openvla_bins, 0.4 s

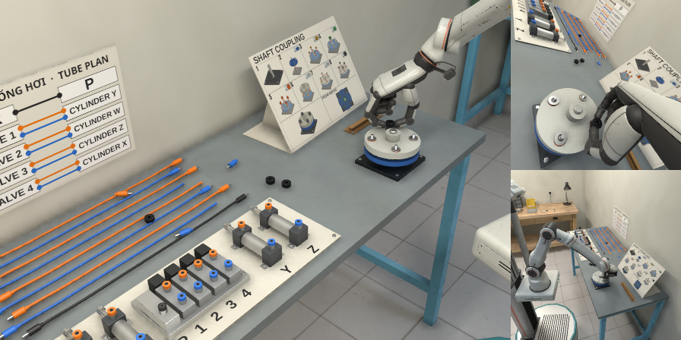R 376 -121 1584, 4 83 56, -100 -1 8, 9, tips 25 43 155, 26 85 156, 9 63 99, -14 59 88, -31 59 79. Base. Camera 880, -4 -83 -56

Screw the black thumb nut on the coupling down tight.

128 128 128 128 128 128 29 124 118 130 129 137 130 128 128 128 128 128 128 128 128 128 128 128 128
